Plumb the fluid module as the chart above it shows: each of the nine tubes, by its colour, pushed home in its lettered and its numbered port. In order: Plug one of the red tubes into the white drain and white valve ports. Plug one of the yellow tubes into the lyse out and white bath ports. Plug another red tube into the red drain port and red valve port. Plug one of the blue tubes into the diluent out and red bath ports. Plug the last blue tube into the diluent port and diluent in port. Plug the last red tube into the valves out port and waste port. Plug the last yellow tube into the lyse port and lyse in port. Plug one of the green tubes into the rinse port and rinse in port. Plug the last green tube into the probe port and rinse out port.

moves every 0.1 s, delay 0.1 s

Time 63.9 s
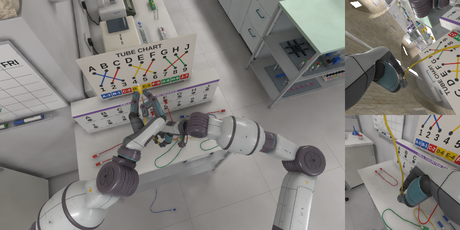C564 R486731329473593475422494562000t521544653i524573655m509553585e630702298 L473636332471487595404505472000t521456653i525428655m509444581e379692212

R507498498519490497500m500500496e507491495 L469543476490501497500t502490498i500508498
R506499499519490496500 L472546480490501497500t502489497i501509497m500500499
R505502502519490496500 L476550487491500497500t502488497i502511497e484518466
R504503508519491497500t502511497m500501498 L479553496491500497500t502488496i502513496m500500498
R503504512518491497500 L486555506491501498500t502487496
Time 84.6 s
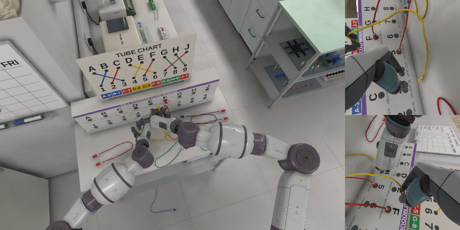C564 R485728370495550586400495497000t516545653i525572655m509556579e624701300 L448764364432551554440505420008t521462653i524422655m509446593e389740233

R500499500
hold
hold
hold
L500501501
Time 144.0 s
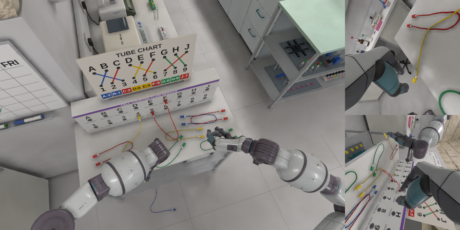C564 R551727341473550582404495472008t522538653i524578655m509554593e685726254 L460771293509593465598497519017t521468653i523415655m508446593e407680242

L500501500
hold
hold
L500510506
L501518512e507510511
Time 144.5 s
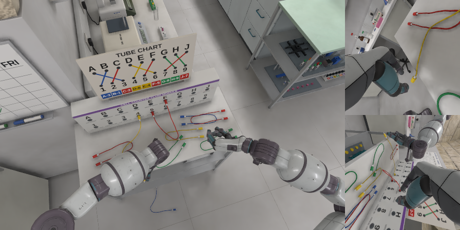C564 R551727341473550582404495472008t522538653i524578655m509554593e685726254 L459772293510593466598497522017t521468653i523415655m508446593e407681243

L501521514e507510511
L501515511e506506508
L501508505
hold
hold
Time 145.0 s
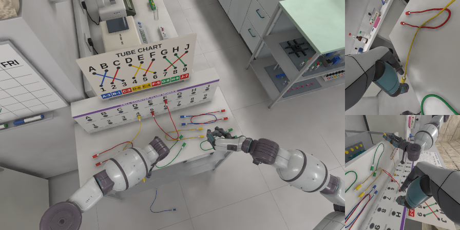C564 R551727341473550582404495472008t522538653i524578655m509554593e685726254 L460780298510593465598497522017t521468653i523415655m508446593e410685247

hold
Lt500499500i500501500
L500500501t500496500i500504500
hold
Lt500496500i500504500
Lt500497500i500504500
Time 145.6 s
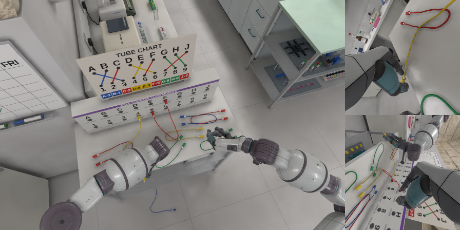C564 R551727341473550582404495472008t522538653i524578655m509554593e685726254 L460780298510593466598497522012t522465653i523419655m508446593e410684247

Lt500497500i500504500
Lt500497500i501504500
Lt500497500i501504500
Lt499497500i500504500
Lt500497500i500504500
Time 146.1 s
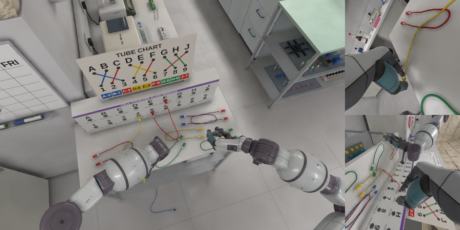C564 R551727341473550582404495472008t522538653i524578655m509554593e685726254 L460780298510593466598497522005t522461653i524425655m508446593e410684247

Lt500497500i500504500
Lt500497500i501505500
Lt500498500i500503499
Lt501494498i501507497m500500497
Lt501489497i502510496m500501496
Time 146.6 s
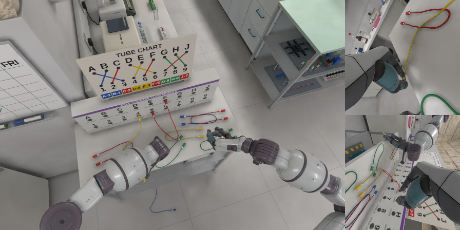C564 R551727341473550582404495472008t522538653i524578655m509554593e685726254 L460780298510593466598497522001t521459653i524428655m508446593e410684247

hold
Lt501489497i502510497m500500496
Lm500500496
Lm500500496
Lm500500496
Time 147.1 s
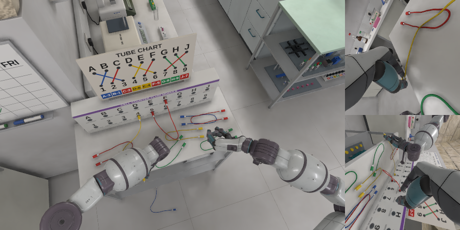C564 R551727341473550582404495472008t522538653i524578655m509554593e685726254 L460780298510593466598497522000t521458653i525429655m508447586e410684247

hold
Lm500500496
L499497500
L499493500t502489497m500499497
L498488501499502500500
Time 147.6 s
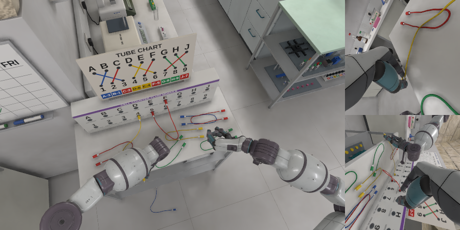C564 R551727341473550582404495472008t522538653i524578655m509554593e685726254 L460780298510593466598497522000t521458653i525429655m509447581e410684247

L498484502498505500500
L498480504496512500500m500498499
L499477506494518500500
L499474509492523501500e511484501
L499471511492526501500e512481500
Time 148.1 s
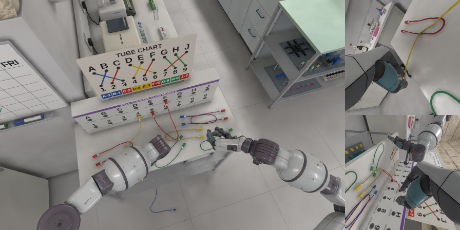C564 R551727341473550582404495472008t522538653i524578655m509554593e685726254 L459769299503591458600498503001t521457653i525429655m509444579e412679246

L500470514492529502500e513480500
L501470516492530503500e513481500
L501471518493531505500e514480499
L502472520494531505500e512481497
L503475521495531505500e510482496
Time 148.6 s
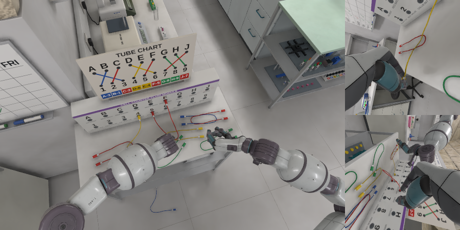C564 R551727341473550582404495472008t522538653i524578655m509554593e685726254 L457754307474583451589500454001t521457653i525429655m509444579e418669245

L504477521495531505500e508483495
L505479522496532506500e505484493
L506481523497532506500e502487492
L507484524498531505500e499488490
L508486525499531505500e490499492
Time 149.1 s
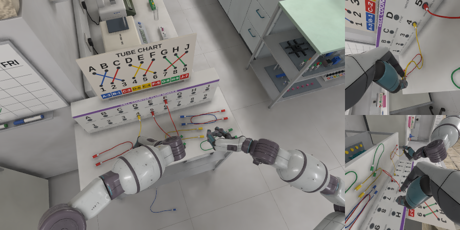C564 R551727341473550582404495472008t522538653i524578655m509554593e685726254 L459742319443575468551502414001t521457653i525429655m509444579e421661242

L509488525500532505500e480512493
L509491525500532504500e471526495
L509494526500532504500e466536496
L509495526501532503500e469530492
L510497526502532503500e474518487
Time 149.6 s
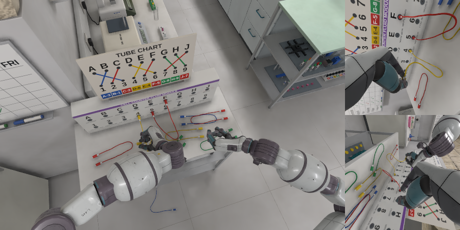C564 R551727341473550582404495472008t522538653i524578655m509554593e685726254 L463736334427569503498503400001t521457653i525429655m509444579e409672240

L511498525502532502500e478511485
L510500526502532502500t503489497i501510497e476513484
L509502526502532501500e475517484
L508505526502532500500e476518484
L508505526502532500500e478517485
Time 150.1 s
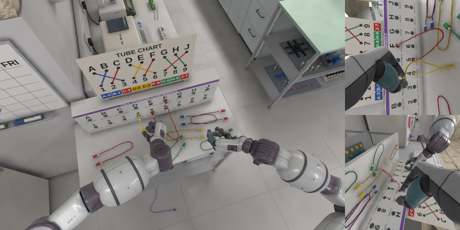C564 R551727341473550582404495472008t522538653i524578655m509554593e685726254 L469735349437564543446503416001t522457653i524428655m509444579e399678233

L507506525502532499500e481515486
L507507524501532499500e486510489
L504506522501530498500e492502491
L503505520501527498500e500492495
L501505518501521498500e504492500
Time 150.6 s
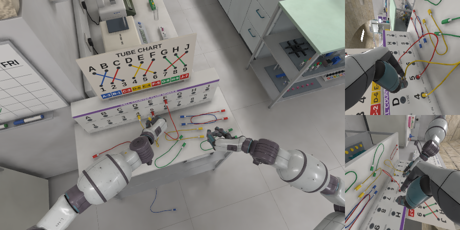C564 R551727341473550582404495472008t522538653i524578655m509554593e685726254 L473737361463562569413503451001t522457653i524428655m509444579e394681230

L501504517500514498500e504500505
L501503515500508498500e502509508
L501503512e501513509
L500502509e500512507
L500501506e499513506
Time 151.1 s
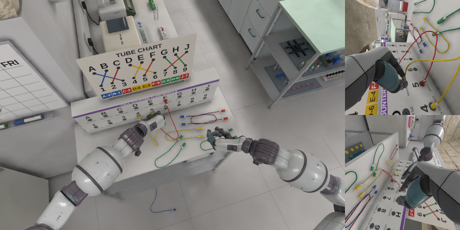C564 R551727341473550582404495472008t522538653i524578655m509554593e685726254 L474739369481562576404505472001t522457653i524428655m509444579e396682232

L500500504
hold
L500500500
hold
hold
hold
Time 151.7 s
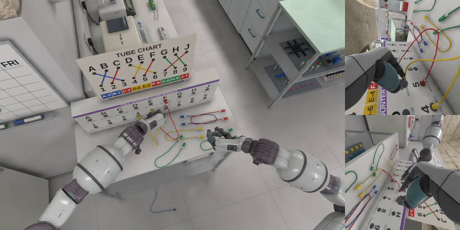C564 R551727341473550582404495472008t522538653i524578655m509554593e685726254 L474739371481562576404505472001t522457653i524428655m509444579e395686233

L498500507502500501500t502488496i502513496
L496500514503500501500t502485495i502515494
L495501516i502516494
L495501514t503484495
L497499509501500500500
L498498506
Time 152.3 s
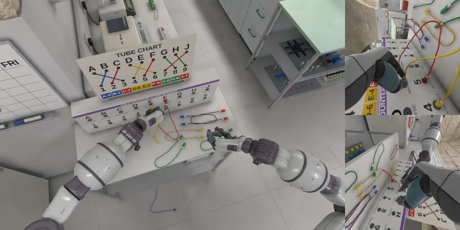C564 R551727341473550582404495472008t522538653i524578655m509554593e685726254 L472740377481560577404505472000t522457653i524429655m509444579e397688236

L500499504
L501500504
L500501504
L498501503
hold
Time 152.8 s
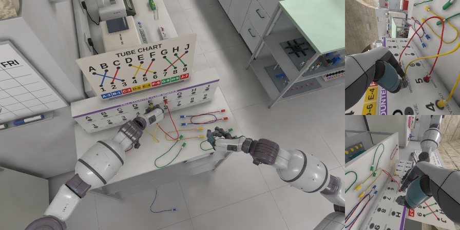C564 R551727341473550582404495472008t522538653i524578655m509554593e685726254 L473739379481560578404505472000t523457653i524429655m509444579e398688237

hold
L498501502
hold
Lt502482494i503518494
L498501503t502481493i503519493
L497501505
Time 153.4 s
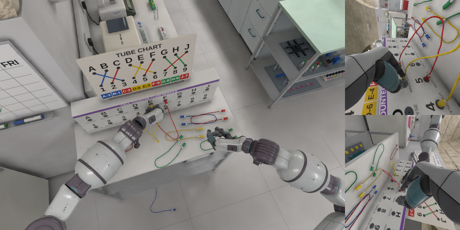C564 R551727341473550582404495472008t522538653i524578655m509554593e685726254 L473739379481560578404505472000t522457653i524429655m509444579e398688237

L497501506
L496502506e502498501
Le503497502
hold
hold
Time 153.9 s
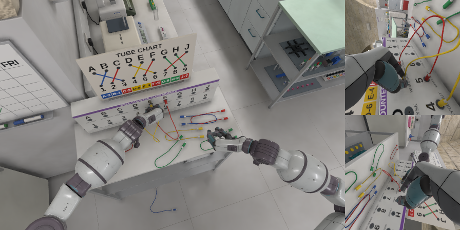C564 R551727341473550583404495472008t522538653i524578655m509554593e685726254 L472739379481560578404505472000t523457652i524429655m509444579e398688238

R499501501
Lt501479493i504522492
L496501505t502476491i505525490
L495501506t502475491i505526489
L496501506
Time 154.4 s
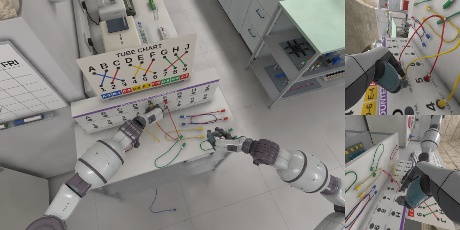C564 R551727341473550583404495472008t522538653i524578655m509554593e685726254 L472739380481560578404505472000t523456652i529429655m509444579e398688238

L498502505t507477492i495524489
Lt510476492i503524490
L497502506
hold
Li494525488
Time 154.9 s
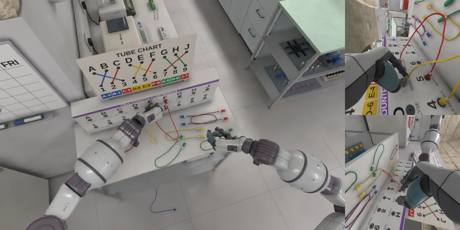C564 R551727341473550583404495472008t522538653i524578655m509554593e685726254 L471738381481560578404505472000t521454652i535432655m509444579e398688238

Lt503484493i495516492
hold
Lt503506503i496495502m500502514
Lt505504503i499498502
Lt506502503
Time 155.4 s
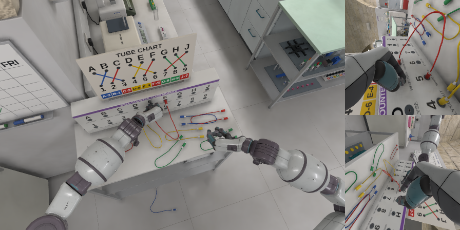C564 R551727341473550582404495472008t522538653i524578655m509554593e685726254 L471739381481560578404505472000t516449651i525436654m509446586e399689238

L500501500t504505502i499494501
L504500493t502508501i499491500
L506500487t502511500i499489499
L506499485t500508500i499492500
L504500487t500504500
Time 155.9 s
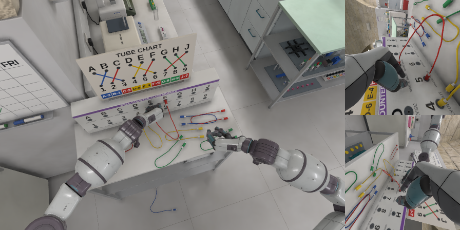C564 R551727341473550582404495472008t522538653i524578655m509554593e685726254 L473740378481560578404505472004t522460653i524425655m509446593e397687236

L504500488e497493493
L505501485e496495493
L507500481e492499490
L506500478e491502490
L504499485
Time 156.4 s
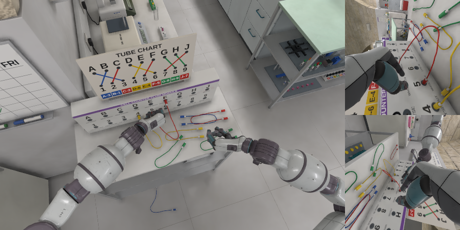C564 R551727341473550582404495472008t522538653i524578655m509554593e685726254 L475740371481560578404505472008t522462653i523422655m509446593e395686233

L502500494
hold
hold
hold
hold
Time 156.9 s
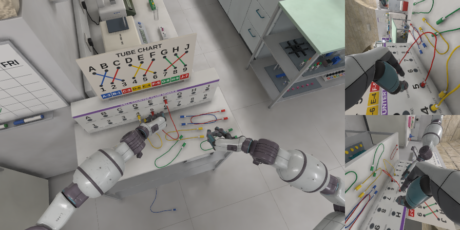C564 R551727341473550582404495472008t522538653i524578655m509554593e685726254 L476740368481560578404505472008t522462653i523422655m509446593e394686231

R498500500t500497500i500503500 L500484494
R495502500t500493500i499506500 L501471490499499500500
R482507501t500494500 L496469490497498499500e497487489
R468513501 L490483492494497498500e494501493
R455518504 L483502499492496497500
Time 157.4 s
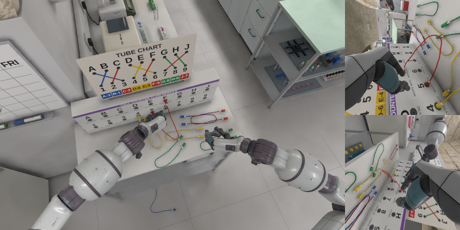C564 R547729341473550582404495472016t521532653i523584655m509554593e681728259 L475730364480562576405505470008t522462653i523422655m509446593e392682227

R450520505 L479518504492495496500
R450520505 L478524506492495496500
R452519503 L479524505492495497500
R452518502e464515533 L480522504492495497500
R451518502 L480524504492495497500
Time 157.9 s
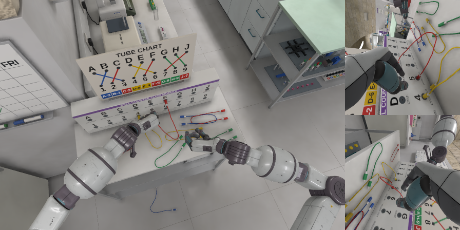C564 R524738344473550582404495472017t521532653i523584655m509554593e667734275 L466738365478572566408506462008t522462653i523422655m509446593e390687228

R452518503 L479527506492495497500e499510503
R455517503500500501500 L479531508493496497500e500511505
R468513502 L485538508495497498500
R481508501 L490544508497498499500
R493503501 L496540505
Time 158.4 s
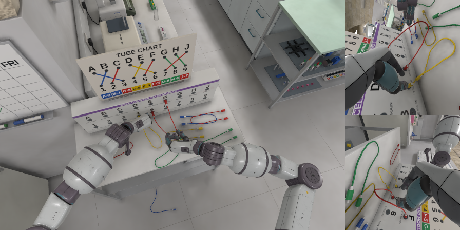C564 R502747345473550582404495472017t521532653i523584655m509554593e648742288 L456753368478581554411506455008t522462653i523422655m509446593e390694231

R498501500 L499531502e501510505
L500516500500500500500e501502502
L500506499e500501500
hold
hold
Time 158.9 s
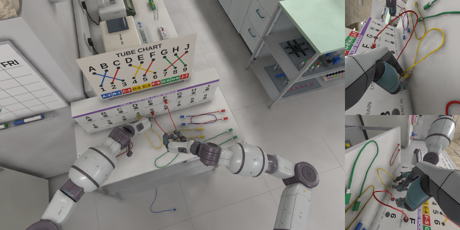C564 R500748345473550582404494472017t521532653i523584655m509554593e647743289 L455767369477582553411505454008t522462653i523422655m509446593e390700233

hold
hold
hold
L500500501
hold
hold
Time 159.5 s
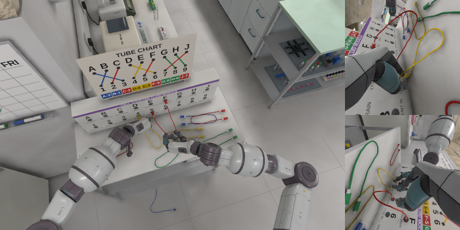C564 R500747346473550582404494472017t521532653i523584655m509554593e647743289 L455767369477582553411505454008t522462653i523422655m509446593e390700233

hold
R500500500 Lt501491500i504506499
Lt502482496i504513496
Lt503481496i504514496
Lt502484495i502513495
Lt502490497i502511495
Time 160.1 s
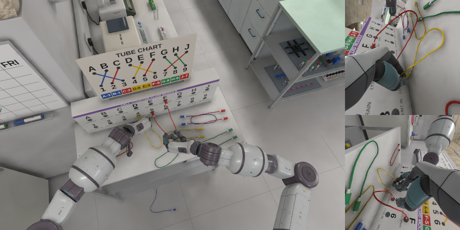C564 R500747346473550582404494472017t521532653i523584655m509554593e647743289 L455767369477582553411505454000t523448651i528432653m509446593e391700233

hold
hold
hold
hold
R500497501495503502500 L501495496
R501495502490507504500 L503489492
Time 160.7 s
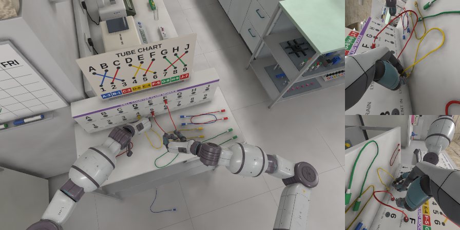C564 R500748346473550582404494472017t521532653i523584655m509554593e646743290 L455767369477582553411505454000t524448651i530433652m509446593e390700233

R501492503486509506500 L503483489
R502492502485510506500 L503482488
R502491503484511506500 L503481488
R502491504484512507500 L505482488i500510495e497488491
R502492504484512507500 L504481488e498485491
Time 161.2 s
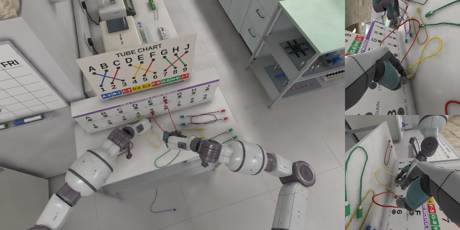C564 R501744347480567571402479492017t521532653i523584655m509554593e643744292 L456759363477582553411505454000t524447651i530434652m509446593e388695228

R502492503484511507500 L504481488
R502492503484511507500 L503481488i499511495
R502492505484511506500 L503482488
R502493505484511506500e494495504 L503482488
R502492505484512506500 L504482488
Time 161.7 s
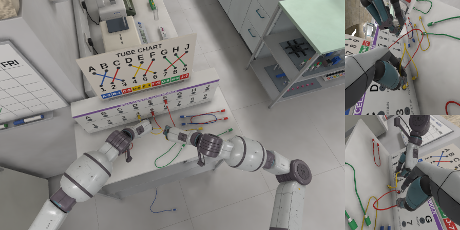C564 R502741348483583553407469519017t521532653i523584655m509554593e639743294 L458749357477582553411505454000t524448651i531434651m509446593e387690223

R501493503484512507500 L504481489499500500500
R499495502484511507500 L503482490499501500500
R495498502484511507500 L502482491498502499500e499493494
R492500501485511506500 L501482493497503499500
R489502500485511506500 L501481495497503499500
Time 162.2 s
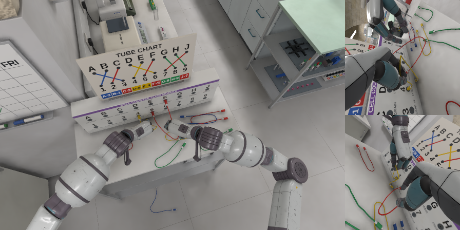C564 R501739348480593531418467546017t521532653i523584655m509554593e634743296 L460740352479583552411505455000t523448651i531434651m509446593e386686220

R488504500484511506500 L501481495497504499500
R487505499484511507500 L501481495497504498500
R487505499484512507500 L501482495497504498500
R487505498485512506500e487504505 L501482495496504498500e500498501
R486505498485511506500e487503504 L501481495496505499500e502496501
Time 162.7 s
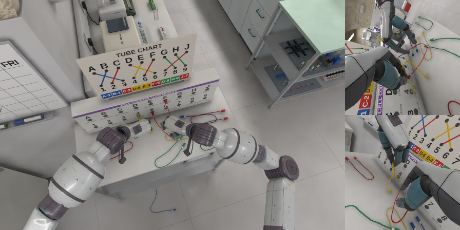C564 R496741347474596511431474568017t521532653i523584655m509554593e628746298 L460732350484586549408505461000t523447651i531434651m509446593e385687220

R487505499484511507500 L500480496496504499500
R487505498484511507500 L501481496497504499500
R488506499484511506500 L501481496497504498500
R487505498485511506500 L501481495497504498500
R488505498486510506500 L501482496497504499500
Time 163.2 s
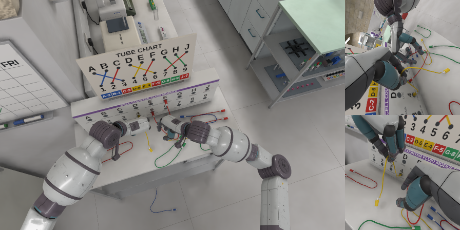C564 R488744346463592490449488585017t521532653i523584655m509554593e621749300 L461722347489589545406505468000t523448651i531434651m509446593e386686220

R490505498488509506500 L502484496497504499500e504494502
R494503499492506504500 L502489496e503494501
Le501496499
R500498499500500500500 L500497498
hold
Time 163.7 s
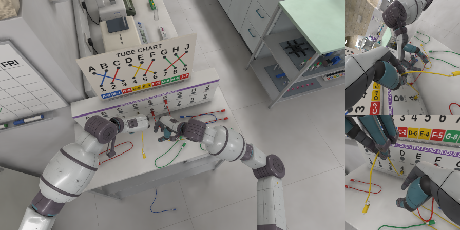C564 R484746345454586480460500592017t521532653i523584655m509554593e617752301 L461717346493591542404505472000t523448651i531435651m509446593e387684221

hold
hold
hold
hold
hold
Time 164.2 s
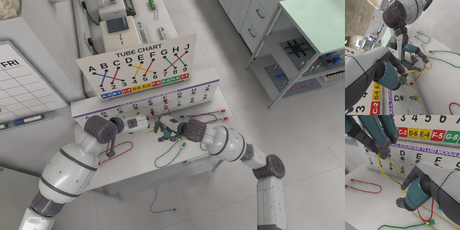C564 R484746345454586480460500592017t521532653i523584655m509554593e617752301 L461716346493591542404505472000t523448651i531435651m509446593e387684221

hold
hold
Li499510495
hold
hold
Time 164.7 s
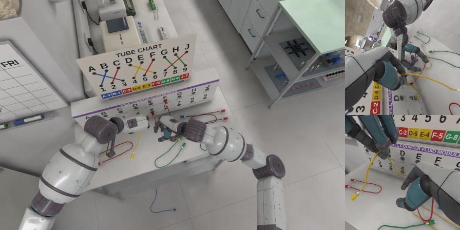C564 R484745345454586480460500592017t521532653i523584655m509554593e617752301 L461716346493591542404505472000t523448651i531435651m509446593e387684221

hold
hold
hold
hold
hold
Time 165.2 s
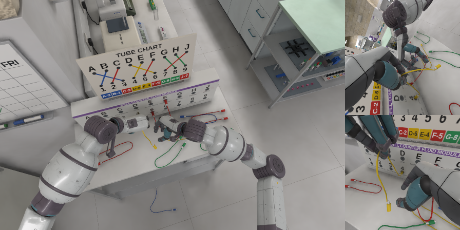C564 R484745345454586480460500592017t521532653i523584655m509554593e617752301 L461716346493591542404505472000t523448651i530435651m509446593e387684221

hold
hold
hold
hold
hold
